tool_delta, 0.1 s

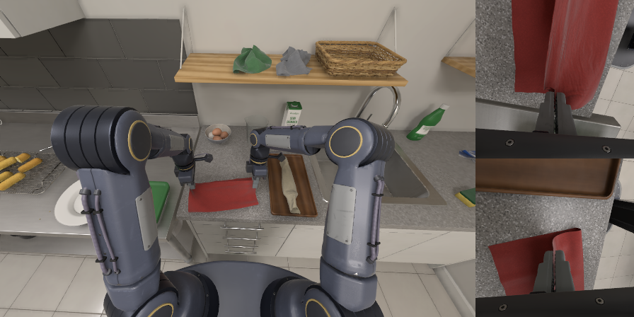R 72 621 410, -6 97 -24, 11 -24 -97, 2. L -188 609 398, 1 100 -6, 11 -6 -99, 2. Base. Head 3 48. Camera 693, 0 74 67, 100 0 0

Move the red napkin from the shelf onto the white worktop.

R500471514490501501501 L498472520496500500502 B500500500
